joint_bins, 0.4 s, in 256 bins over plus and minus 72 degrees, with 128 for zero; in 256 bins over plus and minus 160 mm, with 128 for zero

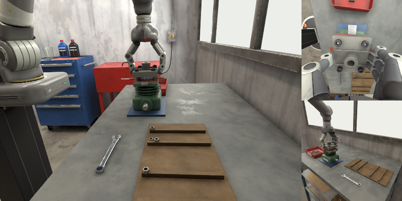R joints 23 19 34 105 -32 70 -1, 564 46 183, 0 0 -100, 100 -6 0, 94, tips 0 -61 176, 30 56 178, 0 56 178, -30 56 178. Torso joints 742. Camera 608 -696 308, -4 94 -35, 100 3 -5

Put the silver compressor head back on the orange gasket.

128 129 128 129 128 125 129 132 128 128 128 128 128 128 128 128 128 128 128 128 128
